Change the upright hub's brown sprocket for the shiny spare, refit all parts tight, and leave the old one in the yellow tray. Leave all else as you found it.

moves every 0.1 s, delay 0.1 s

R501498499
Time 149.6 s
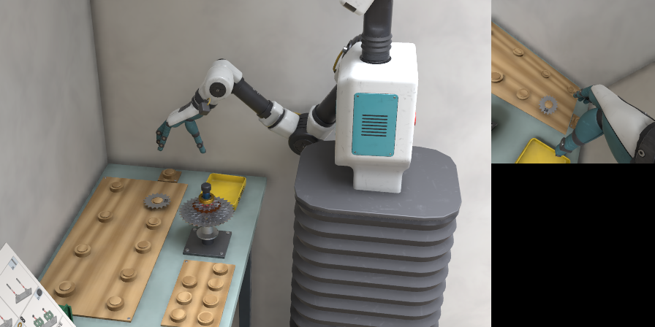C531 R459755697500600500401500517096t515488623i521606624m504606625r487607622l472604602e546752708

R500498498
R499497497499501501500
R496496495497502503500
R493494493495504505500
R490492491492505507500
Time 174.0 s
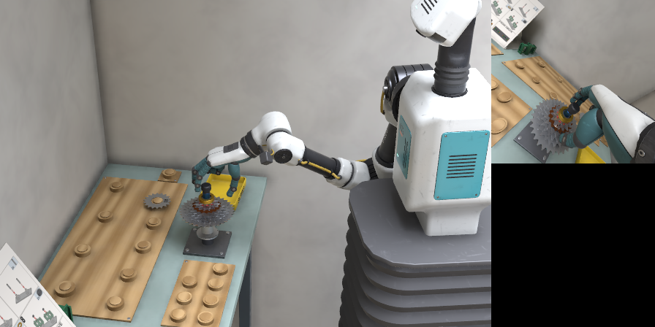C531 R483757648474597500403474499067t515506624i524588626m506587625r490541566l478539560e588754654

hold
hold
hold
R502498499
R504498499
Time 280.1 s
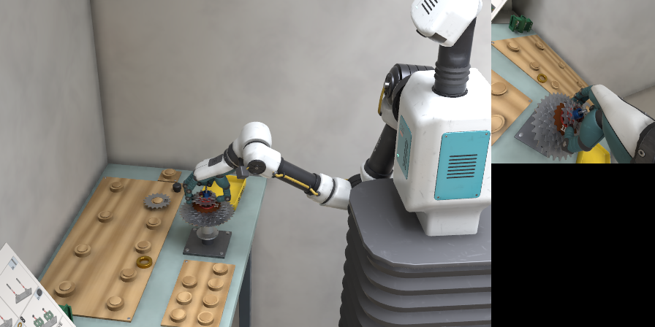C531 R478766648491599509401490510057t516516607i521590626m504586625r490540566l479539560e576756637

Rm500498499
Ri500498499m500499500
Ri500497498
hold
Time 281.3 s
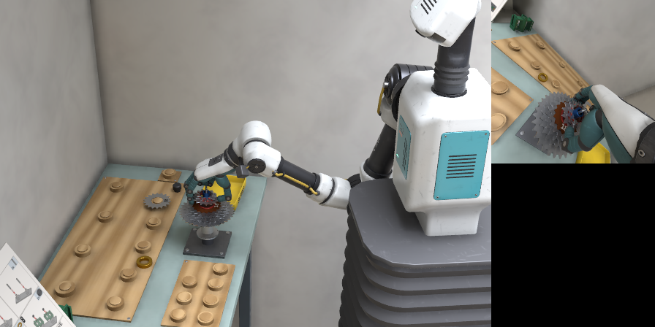C531 R479765647493599509401492510055t516516607i521587626m504584626r490540566l479539560e575756636

Ri499498499
hold
Ri499497499m500499501
hold
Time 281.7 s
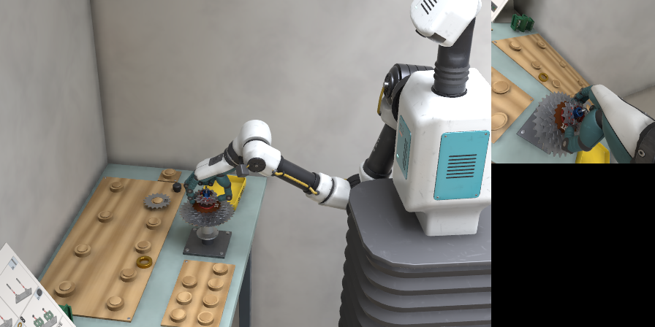C531 R479765647494599509401493510055t516516607i521587625m504585625r490540566l479539560e575756636

hold
R501497498501500498500
R501496498501500496500
R500495498501501494500
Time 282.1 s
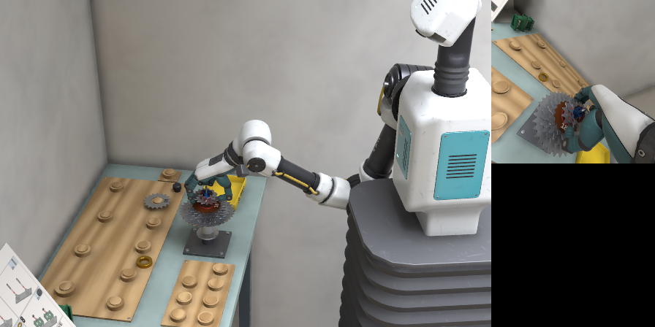C531 R479765647495599510401494510054t516516607i520586624m504584626r490540566l479539560e574756636

R500495499501501494500
R501495499
R503496500500500498500
R504498500
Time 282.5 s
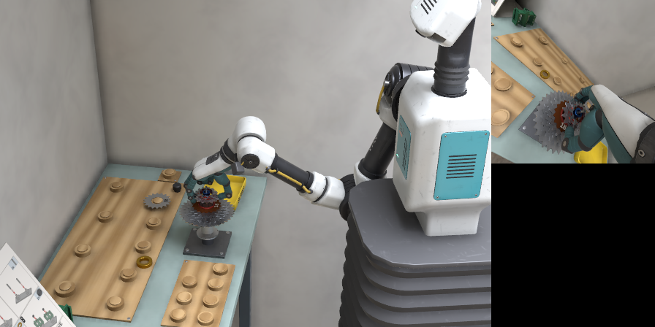C531 R479764647501599510401500511054t516516607i520586624m504584626r490540566l479539560e571755635

R504498501
R503498502
R500498502
R499498502
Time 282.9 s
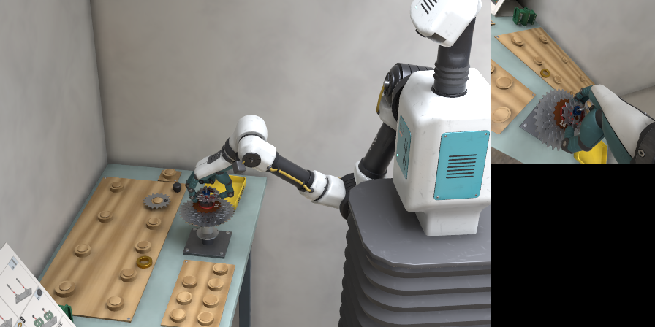C531 R480764648502599510401501511054t516516607i520586624m504584626r490540566l479539560e571755636

R497498501
R497498500
R497498499
R498498498
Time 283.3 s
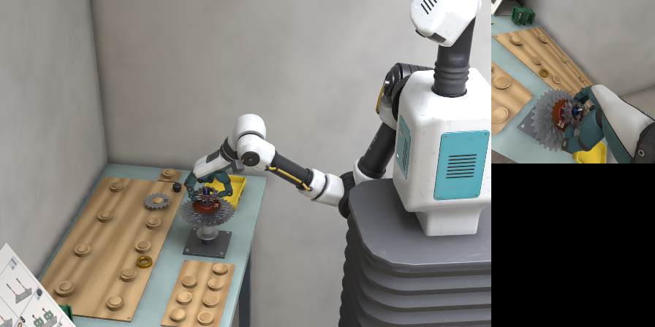C531 R479764649502599510401501511054t516516607i520586624m504584626r490540566l479539560e571755637

R498498498
R498499497
R498499497
R500498496
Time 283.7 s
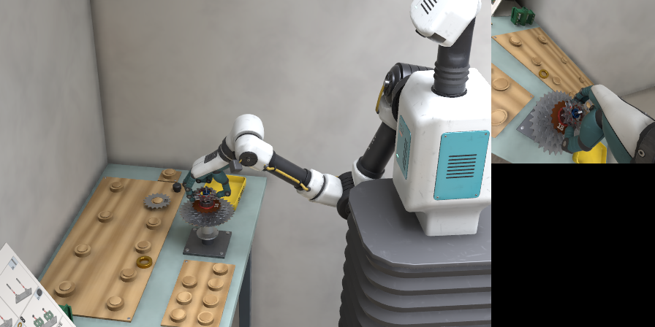C531 R478764648502599510401501511054t516516607i520586624m504584626r490540566l479539560e570755636

R502498496
R504498497
R505498498
hold
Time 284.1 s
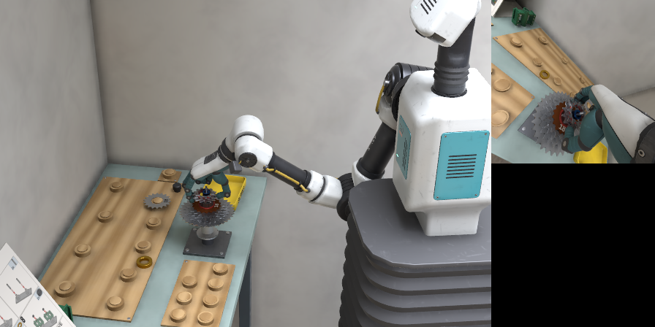C531 R478764647502599510401501511054t516516607i520586624m504584626r490540566l479539560e570755635

hold
hold
R501495499
R501489498
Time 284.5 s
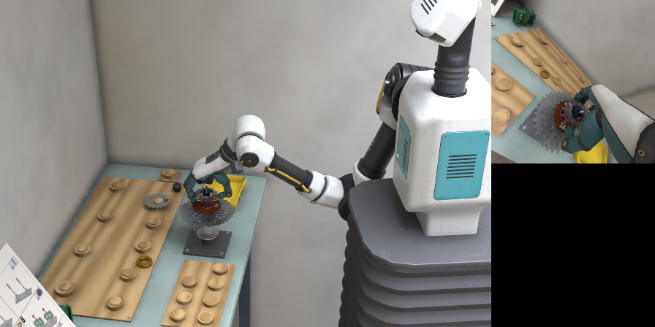C531 R479763647502599510401501511054t516516607i520586624m504584626r490540566l479539560e570755635

R500482499
R500478499
R500476499
R501477499
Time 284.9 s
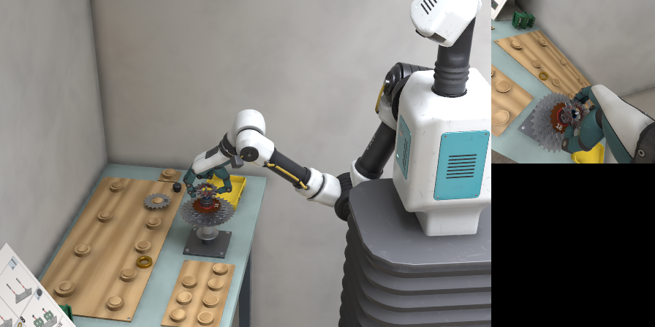C531 R479758647502599510401501511054t516516607i520586624m504584626r490540566l479539560e567754635

R501483499
R501491499
hold
hold
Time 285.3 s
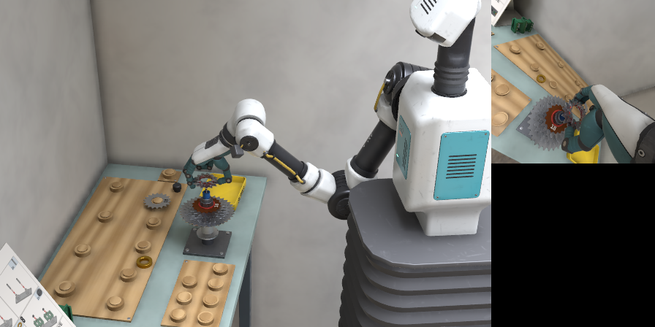C531 R479753647502599510401501511054t516516607i520586624m504584626r490540566l479539560e564753635

hold
R494498497500501500500
R486497496500502500500
R476497495501504500500
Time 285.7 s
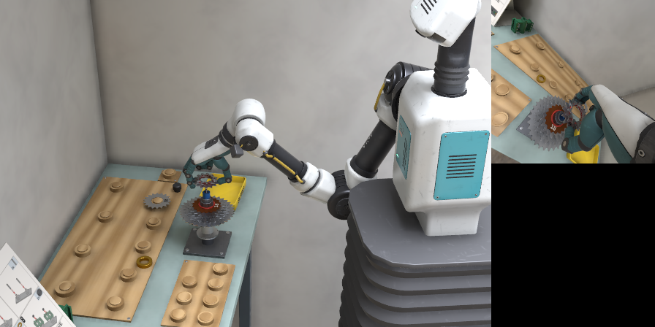C531 R478753647502599510401501512054t516516607i520586624m504584626r490540566l479539560e562752634

R471497494501505500500
R466497493500505501500
R464497493500506501500i501501502
R463500493500506501500i502501502
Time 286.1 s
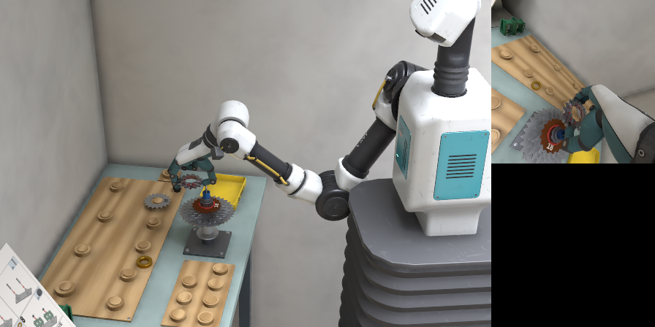C531 R466752645503599510402501518054t516516607i520586624m504584626r490540566l479539560e552747628

R463503492501506500500i503500502
R464508492501506500500
R466512492500506501500i501498500m500500499
R468517493500505501500i498497499
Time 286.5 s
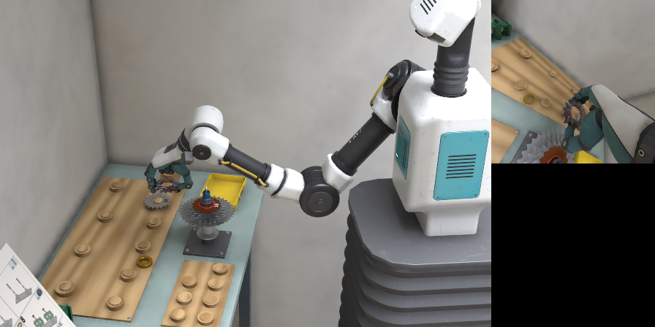C531 R452755642504599510403501526055t516516607i523588627m504584626r490540566l479539560e543741623

R470521494500505501500
R475526495500504501500
R480530496500503501500
R487534497500502501500
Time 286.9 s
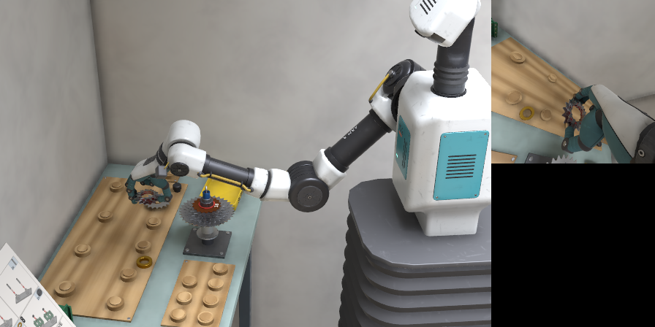C531 R441762641504599510405501531054t516516607i521586625m504584625r490540566l479539560e538737622

R492535498
R498538498
R500537499
R502537499
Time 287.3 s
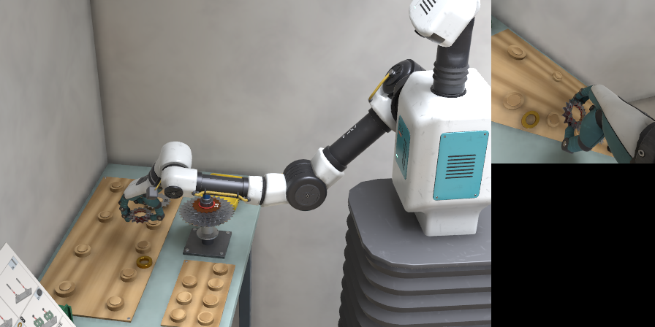C531 R437776640504599509406501533054t516516607i521586625m504584625r490540566l479539560e538737621

R501534499
R502531499
R501524499
R501516500501500503500
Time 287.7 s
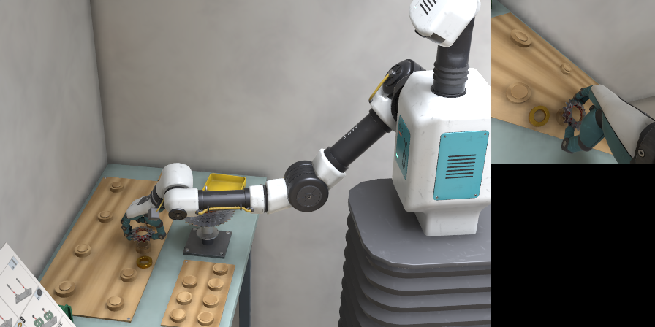C531 R437790640504599509405501533054t516516607i521586625m504584625r490540566l479539560e538737621

R501509499502500505500
R502505499502500506500
R502503498502499506500
R502501499i500501500m500500501
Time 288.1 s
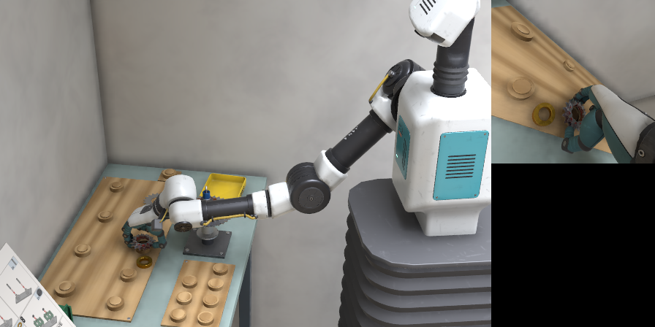C531 R437796640499599511406496533054t516516607i521586625m504584625r490540566l479539560e540739621

hold
Ri500502500
hold
hold
R501498500i501500500
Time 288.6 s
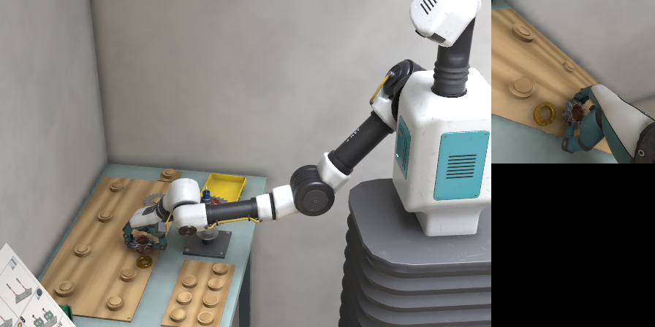C531 R437796640496599512406492532055t516516607i521587625m504584626r490540566l479539560e542740621

hold
Ri501499500
Ri500498500
hold
Ri499497501
hold
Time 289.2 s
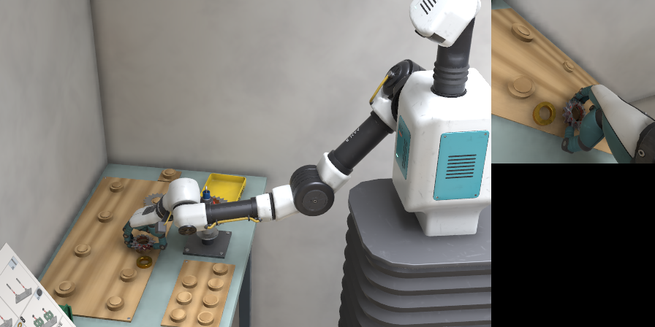C531 R437796640496599512406492532054t516516607i521587626m504584626r490540566l479539560e542740621

Ri499501502m500517500
Ri501517498m500522500
Ri502523495m500519499
Ri502523494
Ri501512496
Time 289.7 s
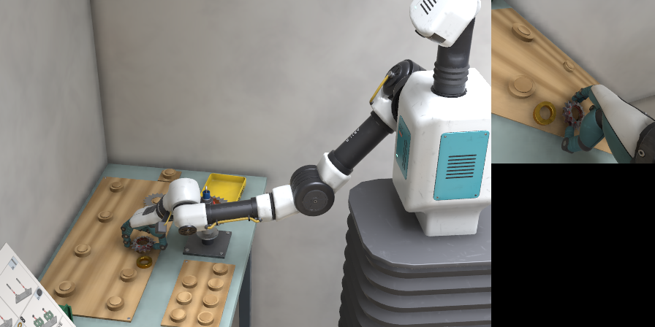C531 R438796640496599512405492532071t516517607i522601625m504604626r490540566l479539560e542740621

hold
hold
hold
Ri500500501
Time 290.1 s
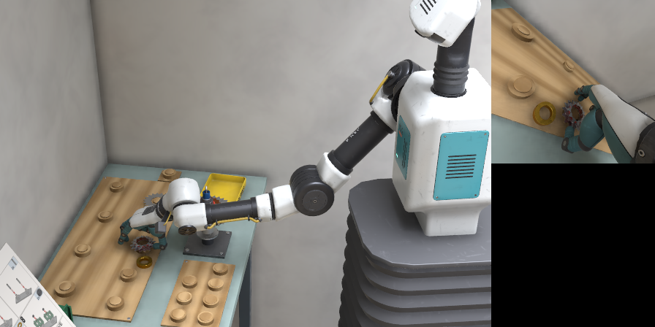C531 R437796640496599512406492532078t516517607i523613621m504606625r490540566l479539560e542740621

hold
hold
R503498498
R506497498
R506490498
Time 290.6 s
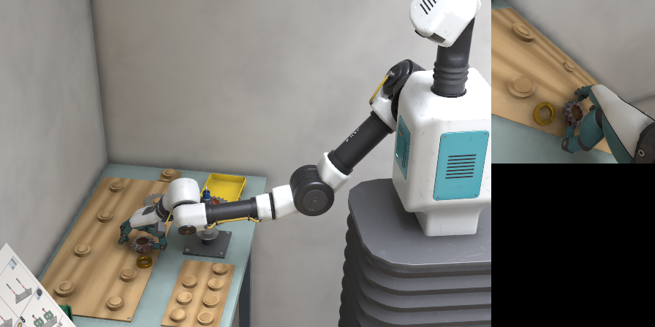C531 R437796640496599512406492532078t516517607i523613621m504606625r490540566l479539560e542740621

R504482498
R501476498i499500500
R501477499
R501483499
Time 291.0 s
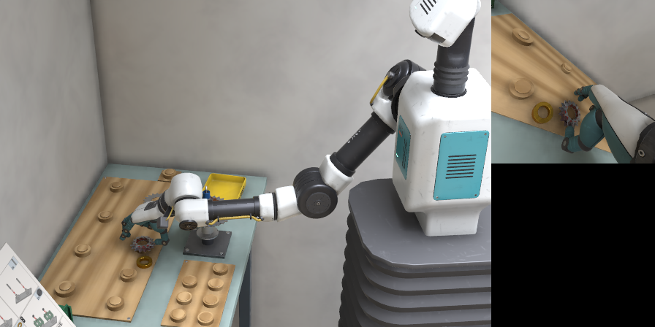C531 R439791639496599512406492532078t516517607i523613621m504606625r490540566l479539560e544742621

R501491499
hold
hold
R500486500499499502500
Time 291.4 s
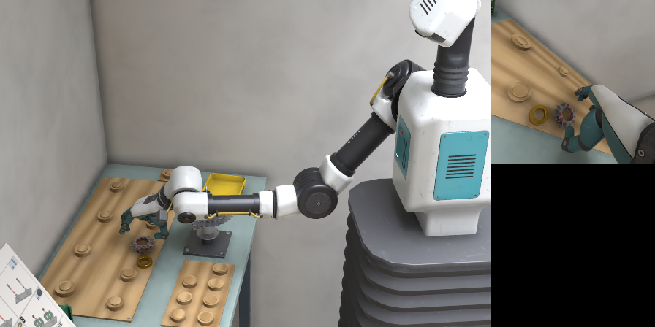C531 R439787639496599512405492532078t516517607i522613621m504606625r490540566l479539560e544742621

R499472501498498503500
R499455502497496506500
R501446502497495507500
R511442504498494508500
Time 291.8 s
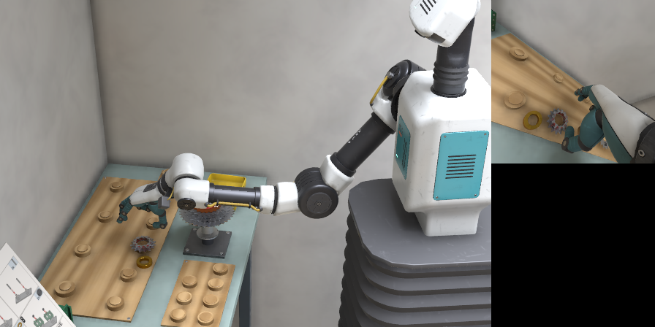C531 R438776640490599509405488529078t516517607i522613621m504606625r490540566l479539560e544742622

R524446505499493507500
R539458506500492506500
R549466507502492505500
R556476508503493504500
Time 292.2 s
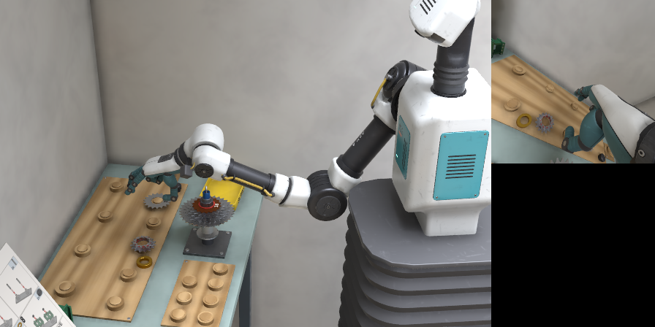C531 R447758642480598507404479520078t516517607i522613621m504606625r490540566l479539560e551747625

R559481508504494503500
R559484508504494503500
R557486507503493503500
R548495507503494503500
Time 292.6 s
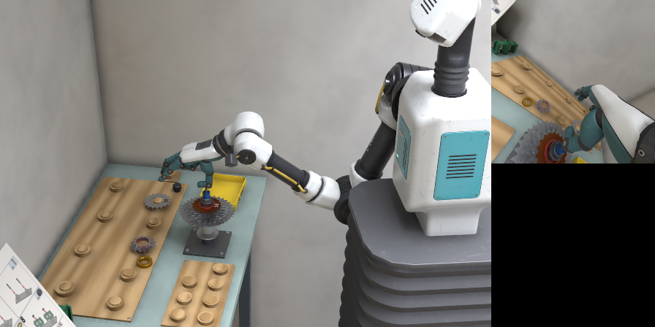C531 R469751645475596510404474511078t516517607i522613621m504606625r490540566l479539560e567754632

R538508505502496502500
R522523502501498501500
R509531500
R501532499
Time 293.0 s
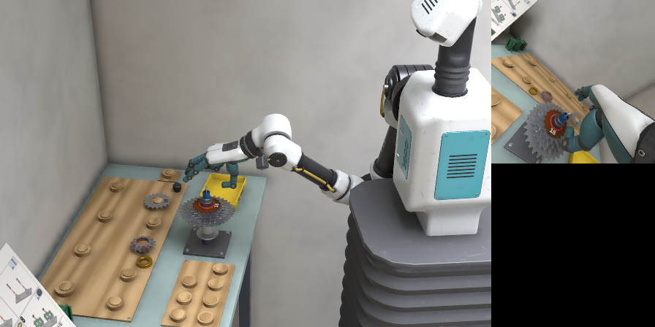C531 R481755647471595511405471505078t516517607i522613621m504606625r490540566l479539560e584757639

R499528499
R500517499
R500507499
hold
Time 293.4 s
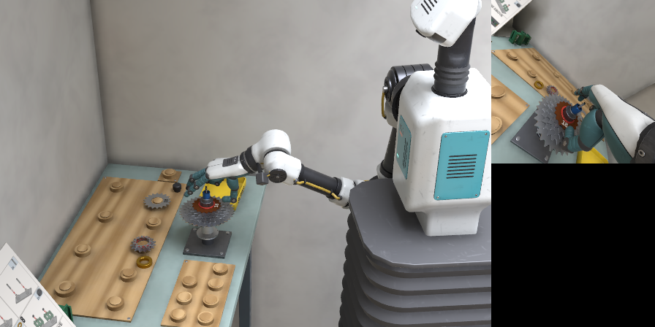C531 R481764647471595510405471505078t516517607i522613621m504606625r490540566l479539560e590758639

R500499499
hold
hold
hold
R499499499
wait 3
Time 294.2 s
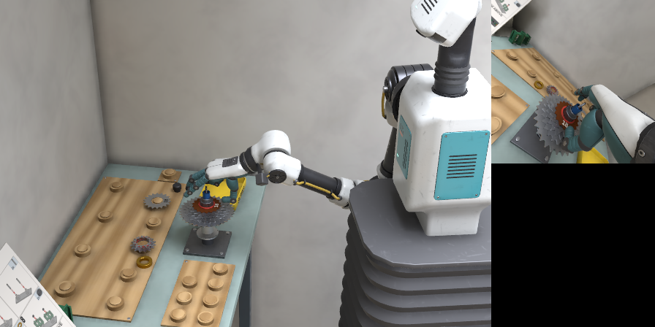C531 R481765647471595510404471505078t516517607i522613621m504606625r490540566l479539560e590758639

R501503499
R501506499
R501509499
R500507499500500499500
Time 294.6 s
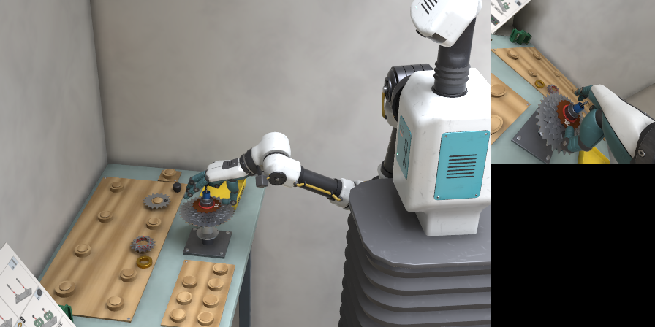C531 R481767647472595510404471505078t516517607i522613621m504606625r490540566l479539560e591758638

R500505499
R499503499
hold
hold
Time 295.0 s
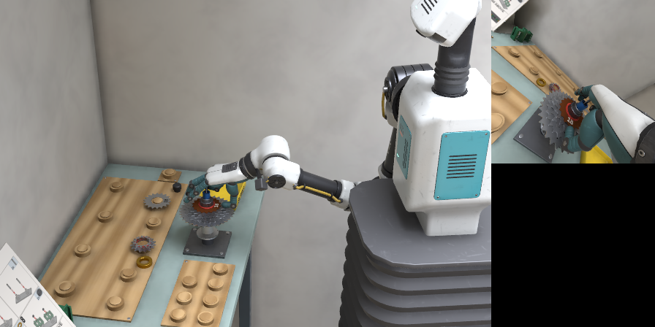C531 R481769647473596510404472505078t516517607i522613621m504606625r490540566l479539560e591758638

R498498499
R497499499
R496499500
R497498500
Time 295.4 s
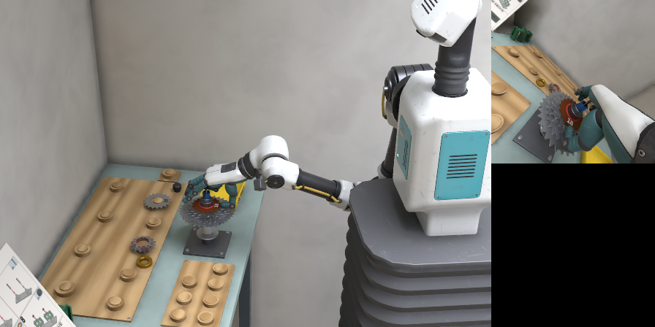C531 R480769647473596510404472505078t516517607i522613621m504606625r490540566l479539560e591758638

R497496500
R497495499
R497494499
R498493499
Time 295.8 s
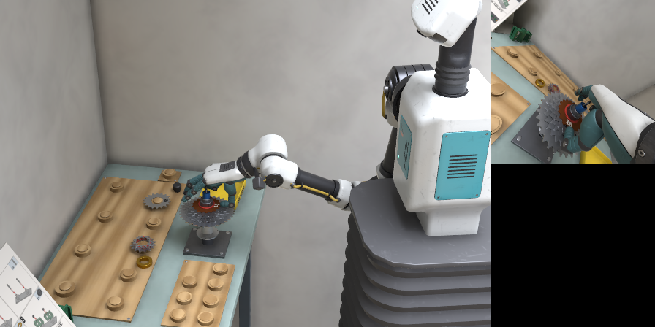C531 R480768648473596510404472505079t516515607i522613621m504606625r490540566l479539560e590758638

R498493499500500500500
R498494499
hold
R498498499500500499500
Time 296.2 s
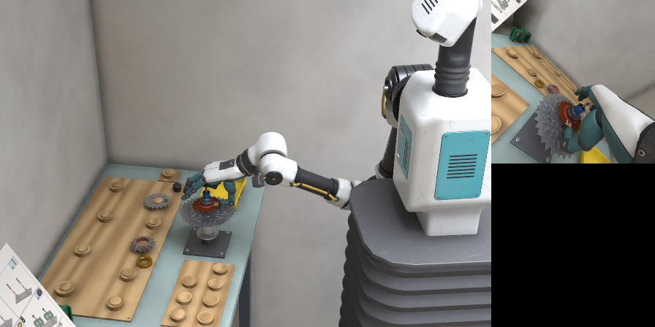C531 R480767648473596510404473505080t516515608i522613621m504606625r490540566l479539560e589758639

R498500499
R498502499
R498503499
R498504499500500499500
